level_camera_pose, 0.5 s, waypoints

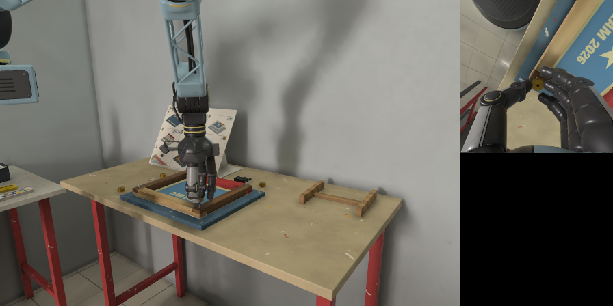R -98 351 898, 1 100 2, 18 -2 98, 20, tips 0 -20 176, 30 15 177, 0 24 179, -30 15 177. Camera 433, -1 25 97, 100 2 0
R475588475501600502518498598020t500500500i500500500m500500500r500500500

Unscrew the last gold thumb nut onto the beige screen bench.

R475586475500600502519498598006t500504499m500494498
